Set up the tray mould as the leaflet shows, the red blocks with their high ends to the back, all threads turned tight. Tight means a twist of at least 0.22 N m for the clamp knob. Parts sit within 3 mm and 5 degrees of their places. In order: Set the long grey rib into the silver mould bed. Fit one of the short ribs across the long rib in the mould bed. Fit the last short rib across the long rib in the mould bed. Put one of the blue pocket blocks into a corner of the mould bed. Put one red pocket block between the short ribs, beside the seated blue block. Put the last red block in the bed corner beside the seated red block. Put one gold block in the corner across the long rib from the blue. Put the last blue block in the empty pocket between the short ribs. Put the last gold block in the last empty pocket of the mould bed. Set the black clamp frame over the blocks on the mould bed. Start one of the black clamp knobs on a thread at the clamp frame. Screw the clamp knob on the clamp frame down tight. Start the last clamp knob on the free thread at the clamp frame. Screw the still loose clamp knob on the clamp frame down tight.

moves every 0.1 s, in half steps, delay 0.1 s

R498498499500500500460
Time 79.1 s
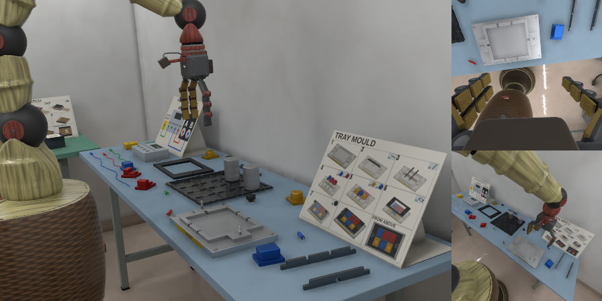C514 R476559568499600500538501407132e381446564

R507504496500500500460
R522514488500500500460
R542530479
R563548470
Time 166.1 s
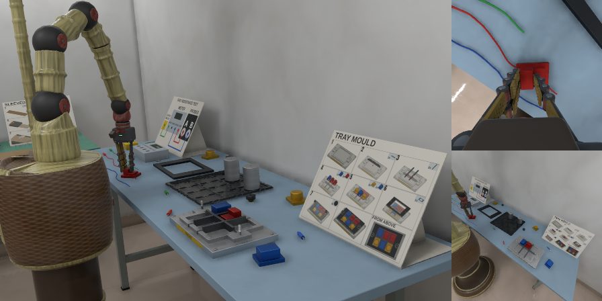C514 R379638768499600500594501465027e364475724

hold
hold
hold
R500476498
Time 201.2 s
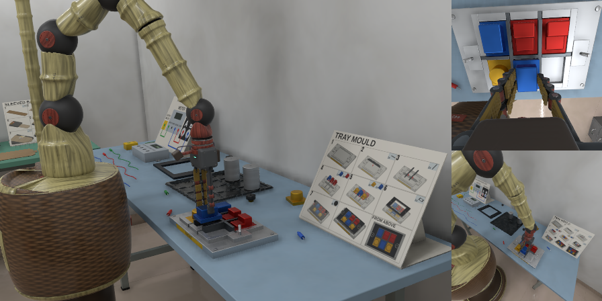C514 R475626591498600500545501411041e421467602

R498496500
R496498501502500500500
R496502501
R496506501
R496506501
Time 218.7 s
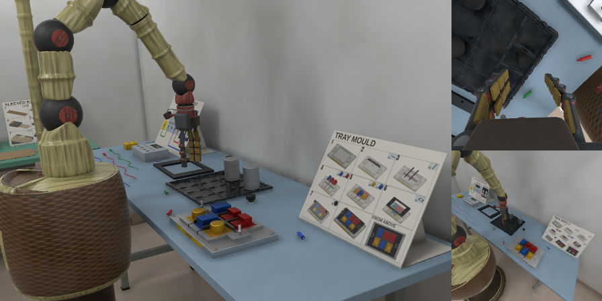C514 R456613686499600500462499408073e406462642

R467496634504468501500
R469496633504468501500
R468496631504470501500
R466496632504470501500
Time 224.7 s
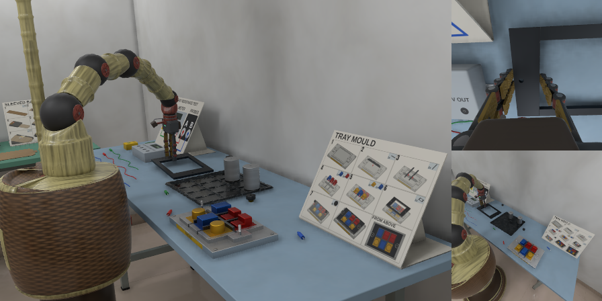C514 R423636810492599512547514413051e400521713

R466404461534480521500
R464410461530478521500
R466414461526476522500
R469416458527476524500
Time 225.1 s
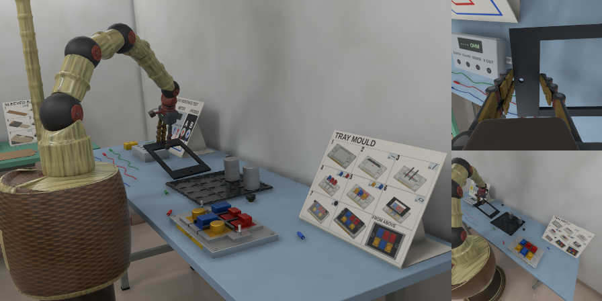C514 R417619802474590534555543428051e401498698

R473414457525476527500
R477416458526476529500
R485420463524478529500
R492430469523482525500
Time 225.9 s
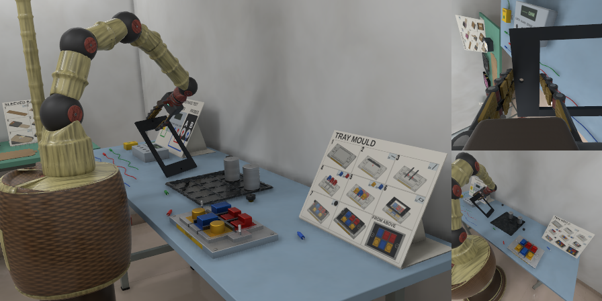C514 R412592790436556552543583464051e411489682

R526404473511498512500
R521396466
R516398457
R516410438
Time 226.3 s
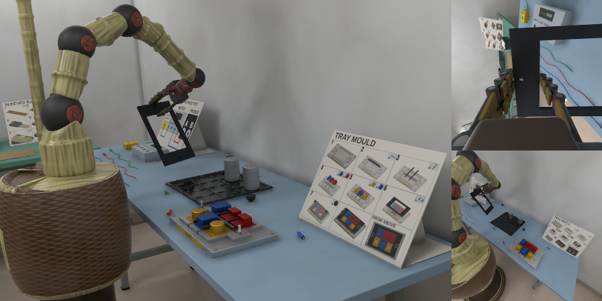C514 R417574785431547556536588470051e413484675

R522426423
R528446411500500500500
R532462404500502500500
R531476400
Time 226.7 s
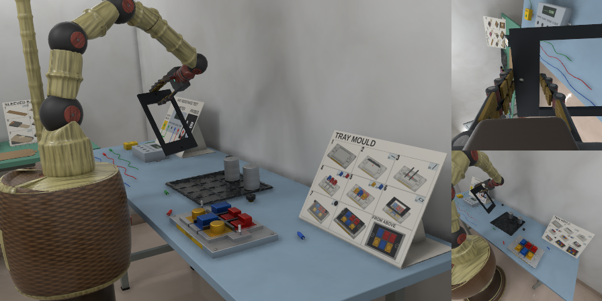C514 R422561769432547556536588470051e410473663

R531484400498504499500
R533490399498504499500
R533494397498504499500
R534496397498504499500
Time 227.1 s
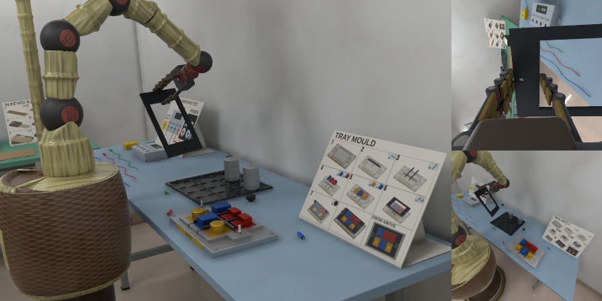C514 R429559749434547559535589469051e409467651

R535496399498506499500
R535496399498506499500
R534498397498506499500
R537498398498508499500
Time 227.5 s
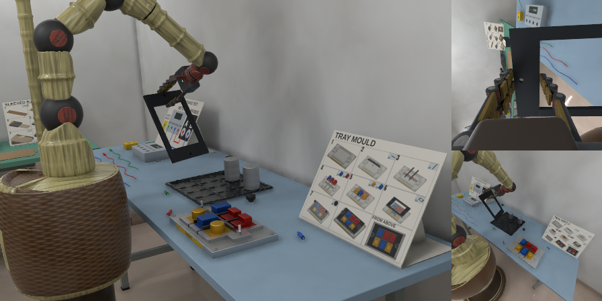C514 R437559728437547562533588467051e409464640

R537496398498508499500
R537496398498508499500
R535498399498506499500
R535498399498508499500
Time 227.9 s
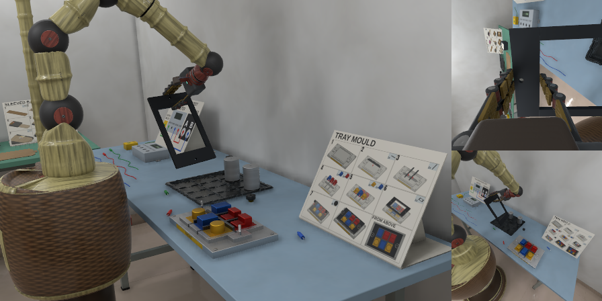C514 R445559708441547566531588465051e408462631

R537498398496508499500
R537496398496508499500
R537498398498508499500
R537498398498508499500
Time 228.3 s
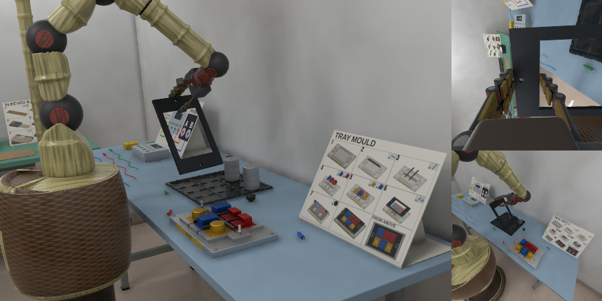C514 R452559688446548569529588462051e409461623

R537498398498508499500
R537496398498506499500
R537498398498506499500
R535498399498508500500
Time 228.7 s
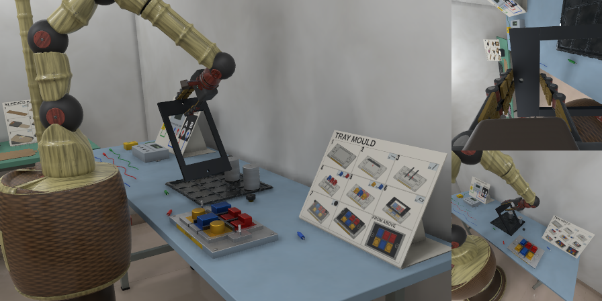C514 R460560667450548572527588460051e411461615

R535498401498508500500
R535498399498506499500
R535496399498506499500
R535496401496506499500
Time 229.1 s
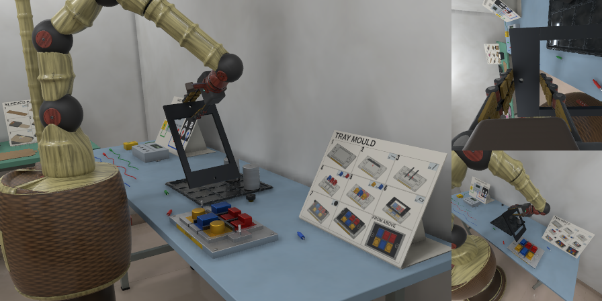C514 R468560647454548575525588459051e415463607

R533498401496506499500
R533498401498506499500
R533498401498506499500
R531498400498504500500
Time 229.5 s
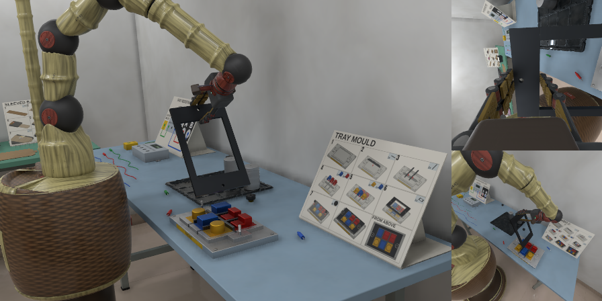C514 R476560626458548577523587457051e421466599

R532498402498504499500
R530502402
R528504403
R526512405
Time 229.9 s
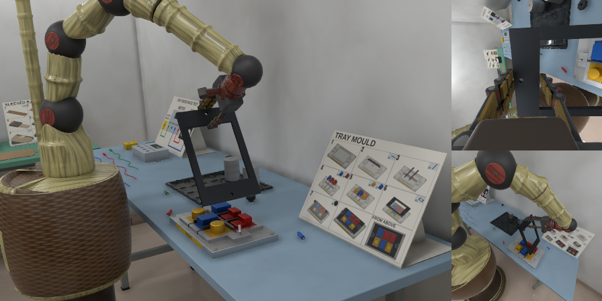C514 R483561606460549578522587457051e427471589

R524518414
R515526437498500500500
R507532461
R501532485
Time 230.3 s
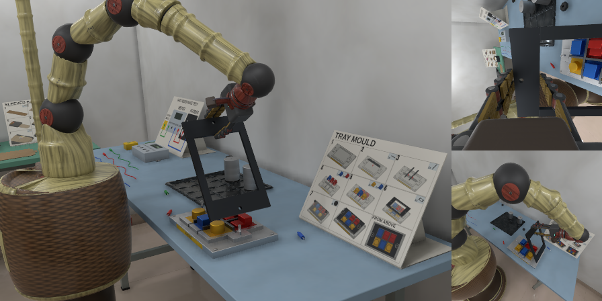C514 R488566590460548578522587457051e434479579

R497524497
R496512501
hold
hold
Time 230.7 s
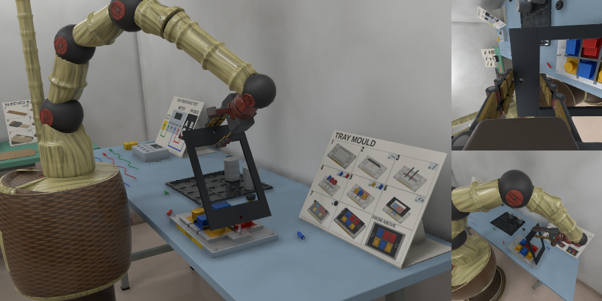C514 R488572589460548578521587457051e436482577

hold
R498494500498500499500
R499496502
R496500509500502498500
R494506518501502496500
R490516519499502496500
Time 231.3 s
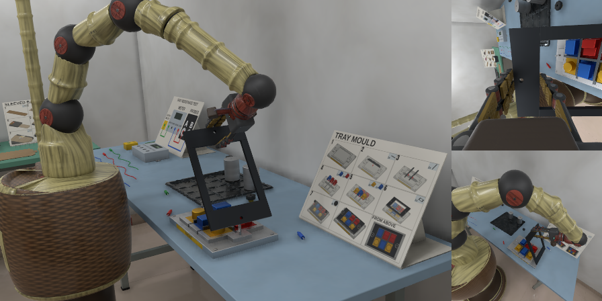C514 R488572589460549578522587456051e436482577

R490526517493500496500
R488530517488500495500
R485528524486500493500
R478528538479500489500
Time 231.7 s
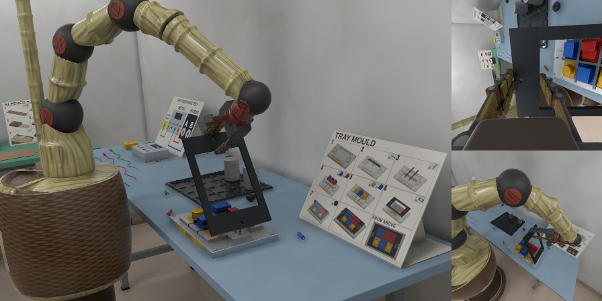C514 R486578593462552577524586454051e435482579

R473530550472500486500
R470532553470500485500
R471536550470500485500
R475540547470498485500
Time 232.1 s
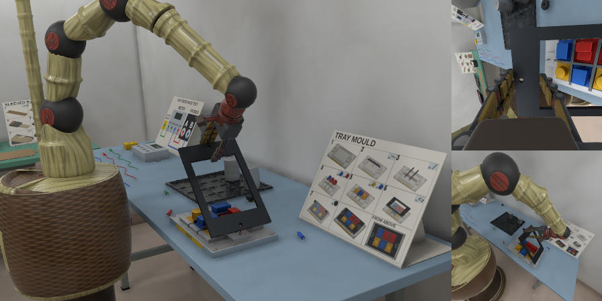C514 R482586602467567567531574440051e427474588

R476544545470498485500
R477548543470500485500
R479550540469500483500
R480552536469498483500
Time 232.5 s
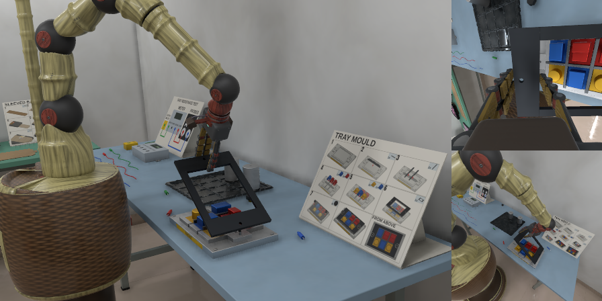C514 R477597612475583550538556426051e418469599

R481556533471498484500
R485556530474500486500
R486552526476500485500
R488540519483498490500
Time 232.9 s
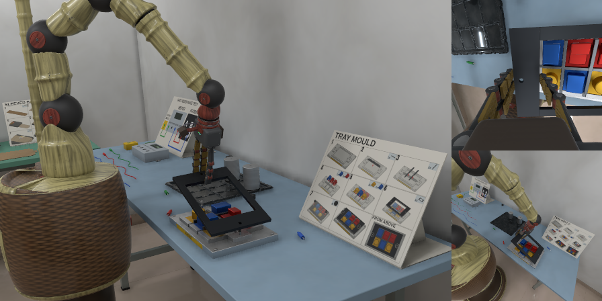C514 R473610618485594531543534416051e413467607

R491524513490498494500
R494508508
hold
hold
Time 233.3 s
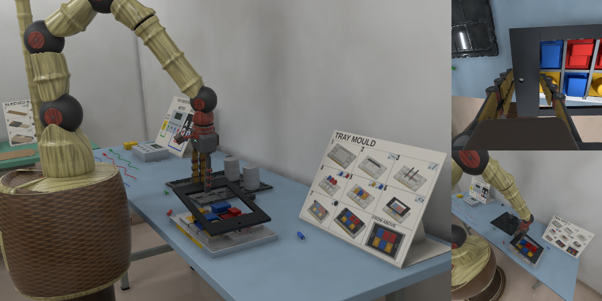C514 R472617621491597520544522413051e412468611

Re524494498
R495494505500498500500
Re516496500
hold
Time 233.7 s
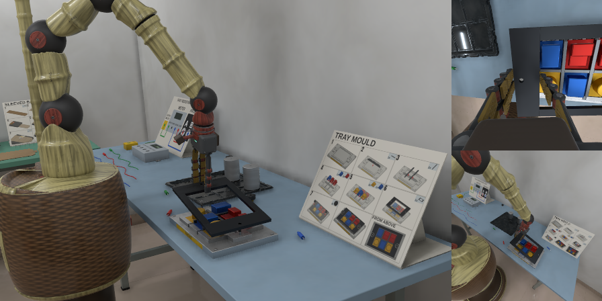C514 R472617621490597521544523413051e413467610

hold
hold
R493496504
R491498504502496500500
R491502504
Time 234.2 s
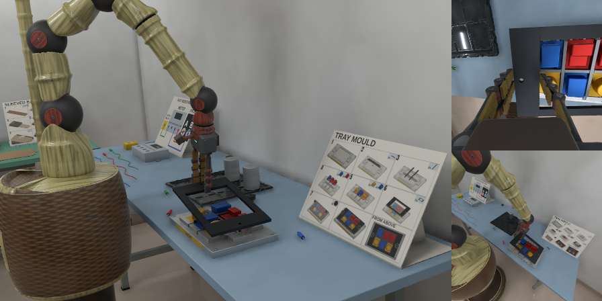C514 R472617621490597521544523413051e414467610

R493504506502498500500
R493506506
R493508506502498501500
R493508504
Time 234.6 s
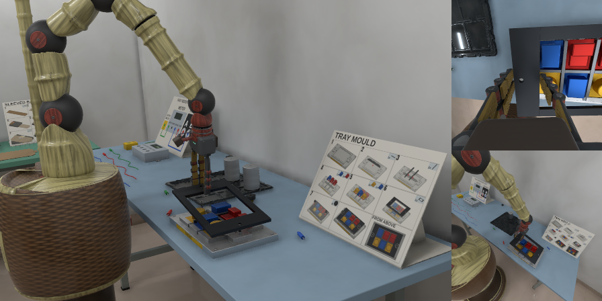C514 R472619621492598519545521413051e414467611

R495508505
R495506505502498501500
R495506505
R493506506
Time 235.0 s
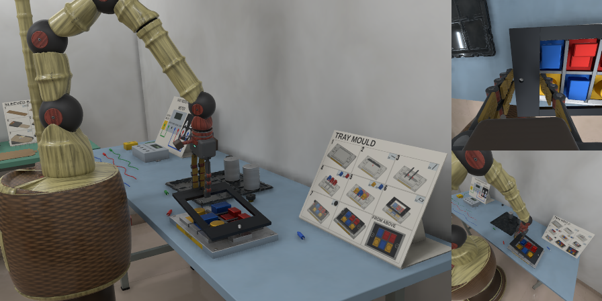C514 R471622621492598519545520413051e415468611

R493506506502498501500
R493506506500498500500
R493506506
R493508506500498500500
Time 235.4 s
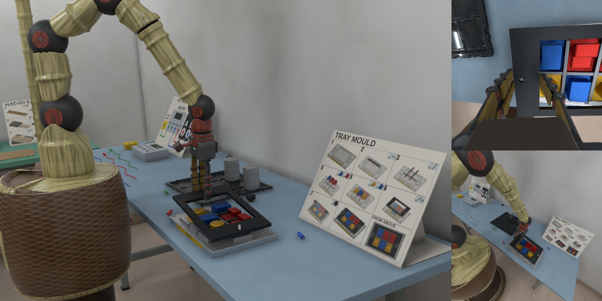C514 R471624621493598517545519413051e416469611

R493508506500498500500
R494506508500498500500
R493506506500498500500
R493506506498498500500
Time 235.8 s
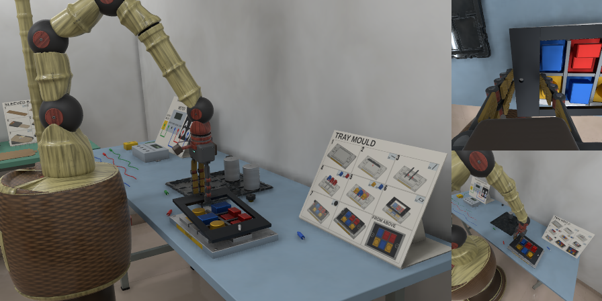C514 R471626621494599515546516412051e417470612

R493506506498498500500
R493506506498498500500
R493508506500498498500
R493508506500498498500
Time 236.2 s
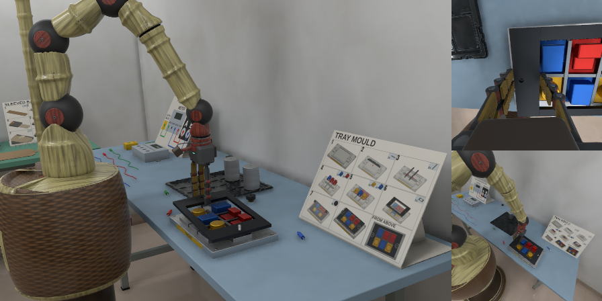C514 R471628622495599511546512412051e418471614

R493506506498498500500
R493506506496498501500
R494506508498498499500
R493506506498498499500
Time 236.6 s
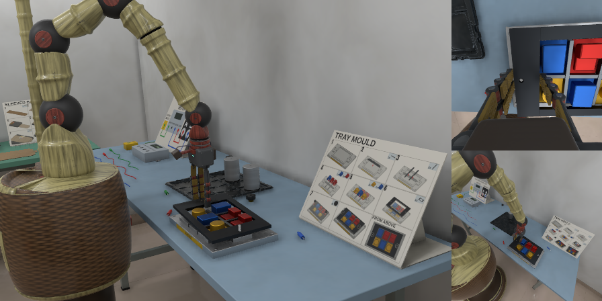C514 R471631622496600509546509412051e419472615

R491506506498498499500
R491504506496498499500
R492502508493498498500
R492500508489498497500
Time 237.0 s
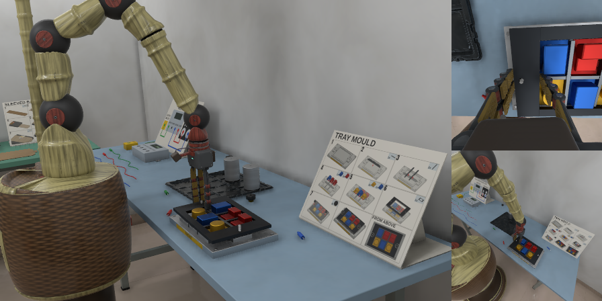C514 R471633622499600506546506411051e419472616

R496492501500500500500
R496490501502498501500
hold
hold
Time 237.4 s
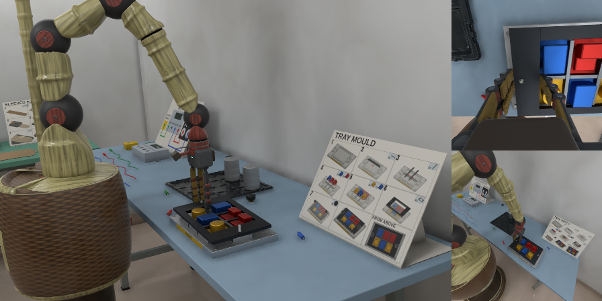C514 R471633622499600504546504411051e419472616

hold
hold
R498494500498500499500
hold
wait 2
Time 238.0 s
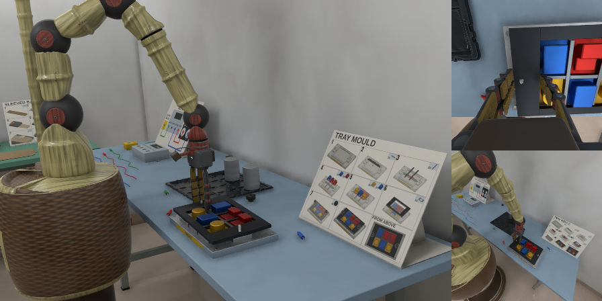C514 R470633622499600503546503411051e419472617

hold
hold
hold
hold
R498494500498500499510
R498496500500500500509
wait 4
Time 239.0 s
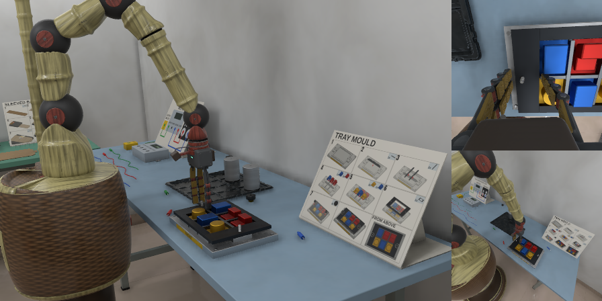C514 R470633623499600503546503411060e419472617

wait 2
R498498500500498500500
hold
R498498500
R498498500502500500500
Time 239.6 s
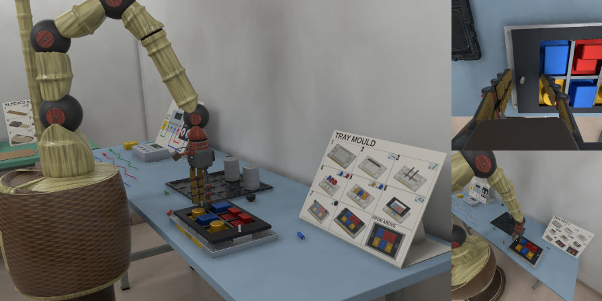C514 R470633623499600503547503412060e420472617

hold
hold
R498484499
R496466501500500500494
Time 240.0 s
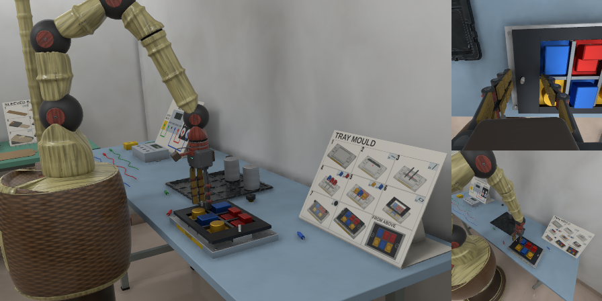C514 R470633623499600504547504412060e420472616

R501444504500498500500
R504430509
R524428523500484500500
R545440542498466500500
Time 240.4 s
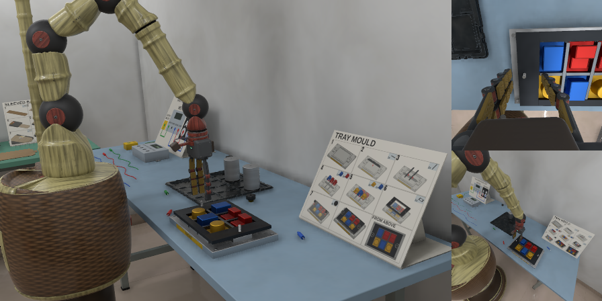C514 R471623624499600504548504412059e413467616

R563460557498448500500
R569476563499438502500
R569486563498432500500
R569492563500430498500
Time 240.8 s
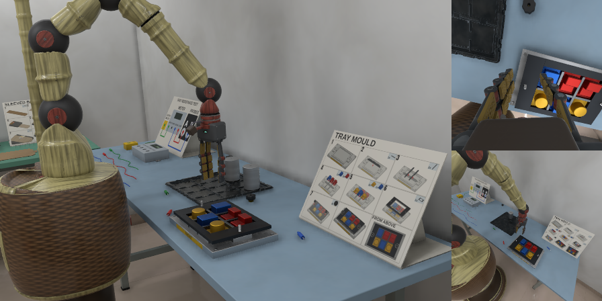C514 R483614634498600502574503433054e416466621

R567498562500430498500
R567504562500430498500
R569512561501432498500
R566524560501434498500
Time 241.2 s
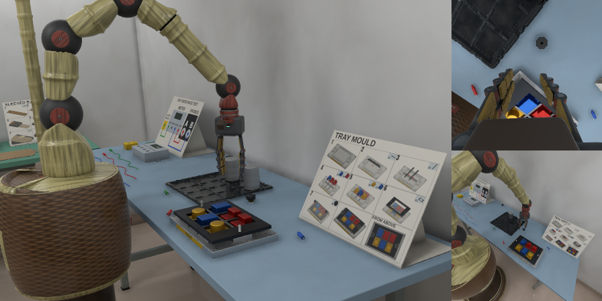C514 R497614648497600500597503477054e426472628

R556536550501448498500
R538546536501468498500
R521542520501486496500
R508532506
